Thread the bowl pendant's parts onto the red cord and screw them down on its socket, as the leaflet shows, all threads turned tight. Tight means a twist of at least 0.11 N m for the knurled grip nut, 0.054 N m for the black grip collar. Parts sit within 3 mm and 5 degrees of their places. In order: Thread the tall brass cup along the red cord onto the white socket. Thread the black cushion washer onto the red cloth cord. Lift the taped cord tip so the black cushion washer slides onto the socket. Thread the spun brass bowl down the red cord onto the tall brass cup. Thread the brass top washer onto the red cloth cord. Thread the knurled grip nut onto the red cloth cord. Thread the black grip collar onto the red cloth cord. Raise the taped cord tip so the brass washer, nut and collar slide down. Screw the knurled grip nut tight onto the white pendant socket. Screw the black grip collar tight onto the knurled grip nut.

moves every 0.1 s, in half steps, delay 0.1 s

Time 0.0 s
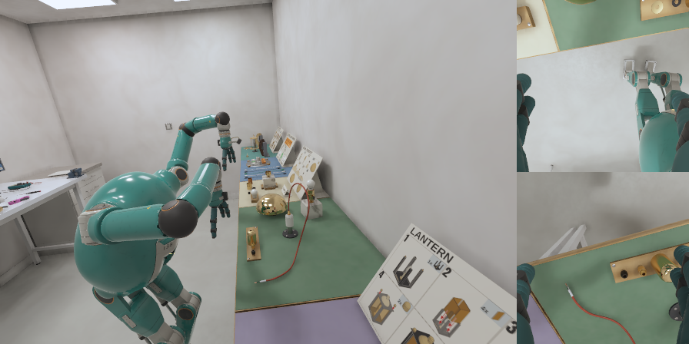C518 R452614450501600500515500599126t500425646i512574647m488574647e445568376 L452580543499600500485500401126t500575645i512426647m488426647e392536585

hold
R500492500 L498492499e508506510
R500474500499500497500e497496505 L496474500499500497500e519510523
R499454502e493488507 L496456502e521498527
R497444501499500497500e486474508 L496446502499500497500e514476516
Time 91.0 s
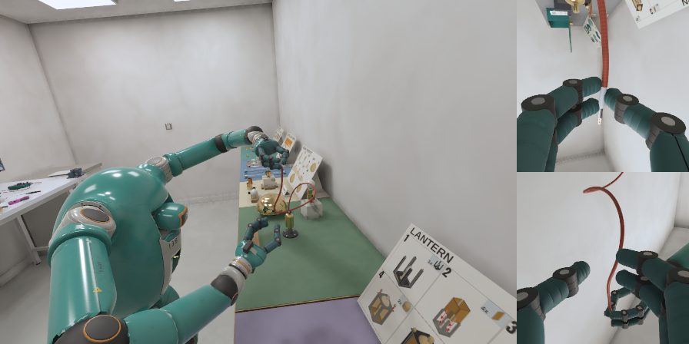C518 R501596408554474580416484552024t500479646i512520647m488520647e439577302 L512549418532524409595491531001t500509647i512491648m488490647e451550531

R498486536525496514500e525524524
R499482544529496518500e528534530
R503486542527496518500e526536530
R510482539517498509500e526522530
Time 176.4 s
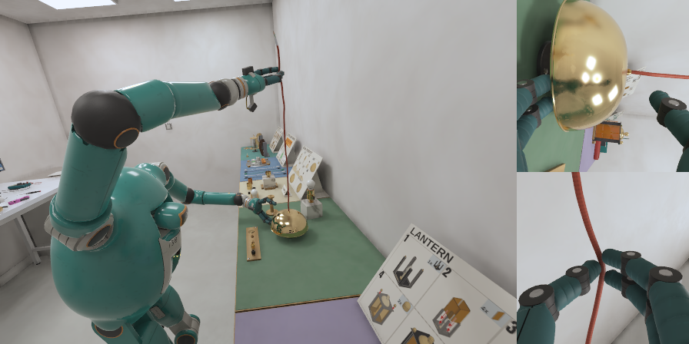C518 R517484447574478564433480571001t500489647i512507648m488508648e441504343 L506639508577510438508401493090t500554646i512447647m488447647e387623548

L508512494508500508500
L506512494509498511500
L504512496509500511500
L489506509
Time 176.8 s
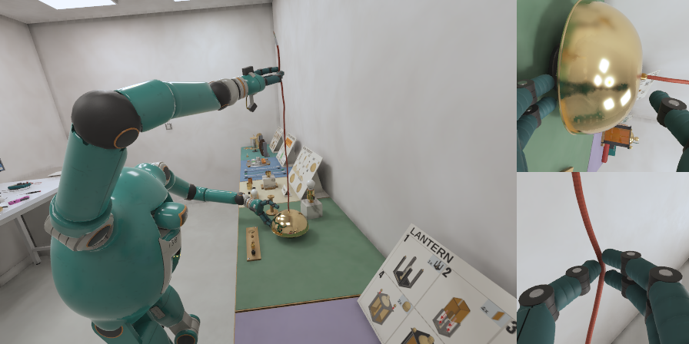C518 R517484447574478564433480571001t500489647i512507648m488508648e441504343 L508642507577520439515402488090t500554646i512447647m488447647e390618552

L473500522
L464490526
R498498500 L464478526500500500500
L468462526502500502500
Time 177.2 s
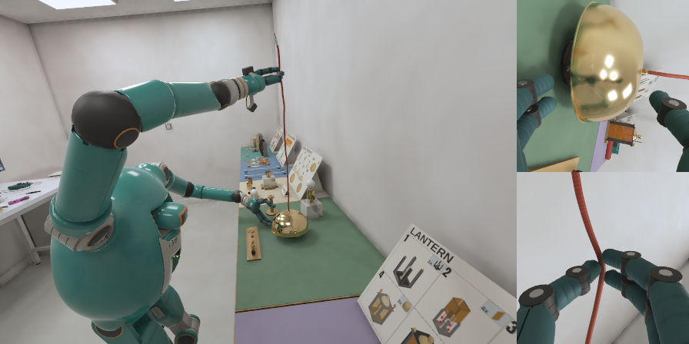C518 R516484447574478564433480571001t500489647i512507648m488508648e441504343 L502641511576522439517402486090t500554646i512447647m488447647e386615554

L471446524502500504500
L473430520502500504500e476428539
L475430517502500502500e478430533
L485452509
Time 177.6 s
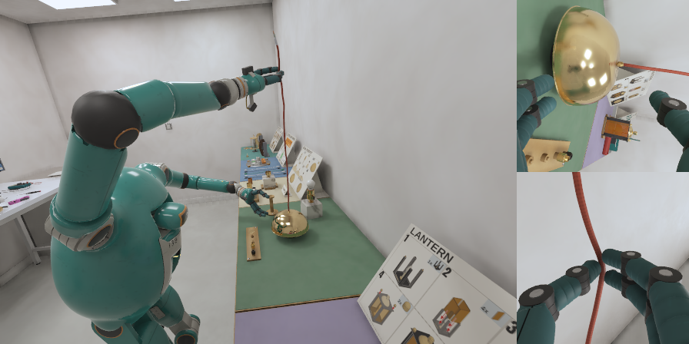C518 R517484447574478564433480571001t500489647i512507648m488508648e441504343 L496629516576525440520403485090t500554646i512447647m488447647e379604561

hold
L500500500
hold
hold
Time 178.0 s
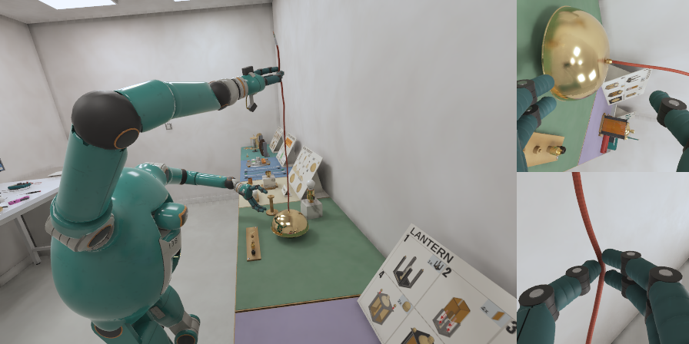C518 R517484447574478564433480571001t500489647i512507648m488508648e441504343 L495625517576525440520403484090t500554646i512447647m488447647e377598563

hold
L500500502
hold
L500502502
hold
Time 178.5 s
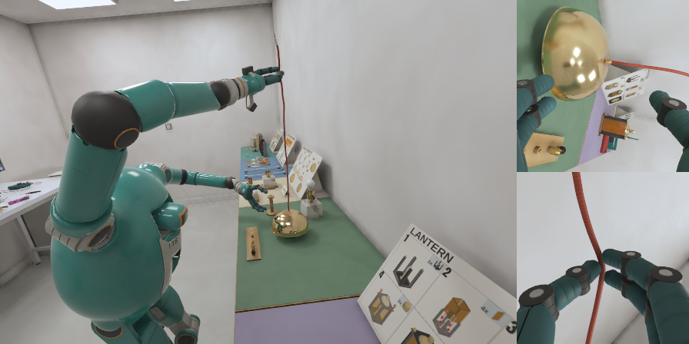C518 R516484447574478564433480571001t500489647i512507648m488508648e441504343 L495625517576525440519403484090t500554646i512447647m488447647e377598563

L500500500
hold
Lt500501500i500499500m500499500
Lt500507501i500494501m500494501
Lt500514501i500486501m500488501
Lt500518500i500483500m500486500
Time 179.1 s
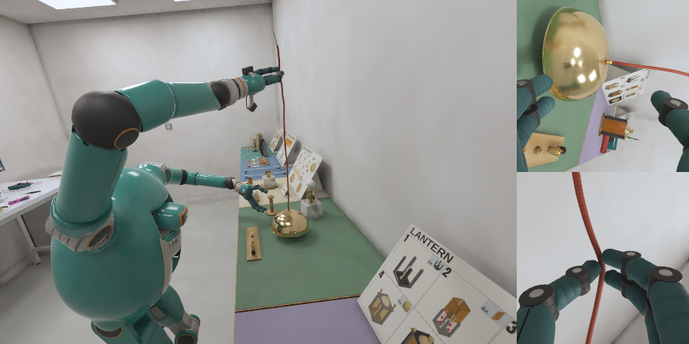C518 R516484447574478564433480571001t500489647i512507648m488508648e441504343 L495625517576525440520403484097t500558646i512444647m488443648e377598563

Lt500512500i500489500m500485499
Li500491499
Lt500505499
Lt500503499i500497499
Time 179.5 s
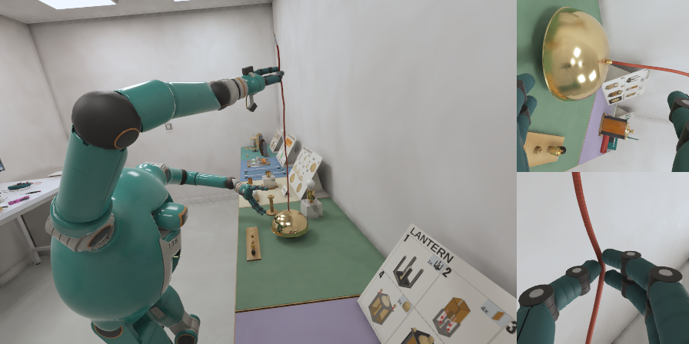C518 R516484447574478564433480571001t500489647i512507648m488508648e441504343 L495625517576525440520403484126t500572647i512427647m488426647e377598563

hold
R498518494498498498500 L498502498498500508500t500492500i500509500m500509500
R495552486490496497500e504518470 L494504494495502524500t500488500i500512500m500512500
R495576478486494497500e504524462 L490506491494502534500i500511500
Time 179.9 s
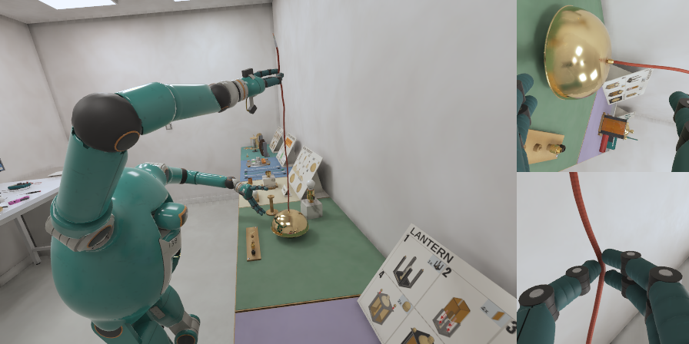C518 R516487446573478565432482571001t500489647i512507648m488508648e441505342 L494626517574528439524404486123t500571646i512431647m488431648e378597564

R493580478486494497500 L488506491494500534500t500491499i500510499m500510499
R493582480484494497500 L488506491496500534500t500494499i500511499m500510499
R491582479484494497500 L488506491498498536500t500494500i500511500m500511500
R491582479484494497500 L489506489500496536500t500494500i500512500m500512500
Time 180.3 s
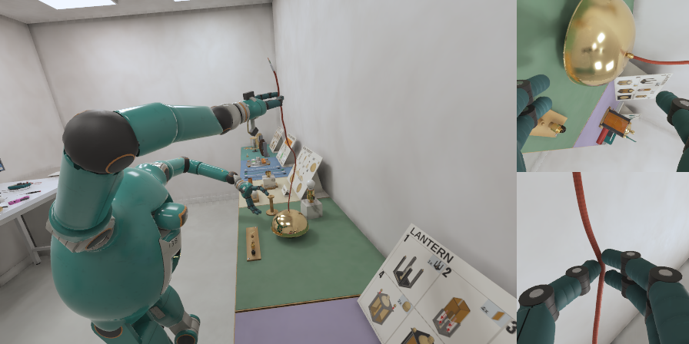C518 R515505441570484570429492570001t500489647i512507648m488508648e443511334 L492628515565544438548413489098t500559646i512445646m488444647e383582567

R493582478484494497500 L489508489504494536500t500493500i500513496m500512497
R493582478484494497500 L489506489506492534500t500492500i500512493m500512494
R493582478484494497500e502532470 L488506491506488532500t500492500i500513487m500513488e520466497
R491582479484492497500e499514484 L487506489508486533500t500492498i500512487m500512486e524458493
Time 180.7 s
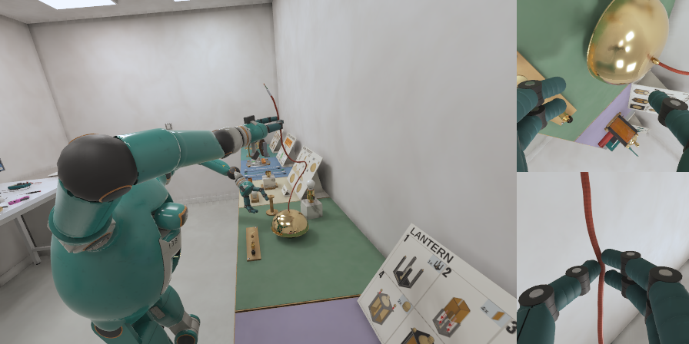C518 R513523437567491574426501567001t500489647i512507648m488508648e444519326 L489630513554561442570429490075t500551646i512460642m488459643e391566568

R491582481484492497500 L487508489510484531500t500491495i500509491m500510490
R491580477484494497500 L489504489510480529500t500491492i500503496m500503495
R491578477486494497500e508550470 L489506487510478529500t500490489i500502499m500502499e508494498
R493582480484494497500 L489508489512478527500t500488488e520504497
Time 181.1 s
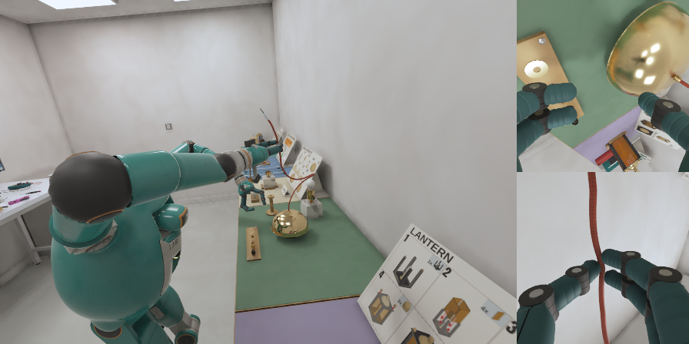C518 R511541432563498578423511562001t500489647i512507648m488508648e444525321 L486632511545577454585447495053t500540640i512470631m488470631e396559567

R493582480484494497500 L491508489512476527500t500492496i500502499m500503499e530506494
R493586480484494499500 L491510487512474527500t500500504i500504499m500504499e528512498
R491582479484494497500 L491506487513474523500t500504503i500500499m500501500
R493584478484494497500 L489510489511474523500t500500496i500499500
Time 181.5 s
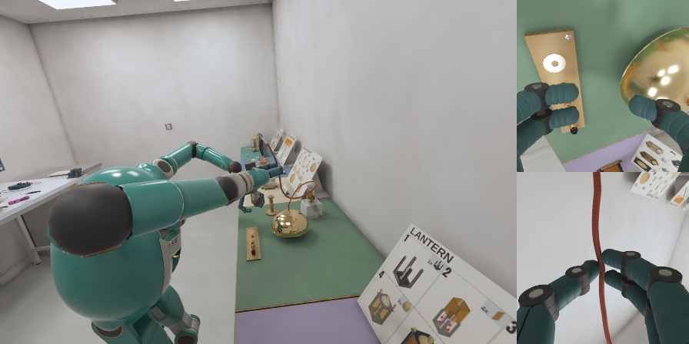C518 R509559428559507580420520557001t500489647i512507648m488508648e445534316 L483634509536588470593465507043t500533635i512473630m488473630e401561566

R493578478486494497500 L491506489511474523500t500497493
R491580479486494497500 L491508489511474523500t500499497m500499500
R491580479484494497500 L491508489509474523500t500499500i500502500m500501499
R493582480484494497500 L491508489509474523500t500498500i500500501m500499500
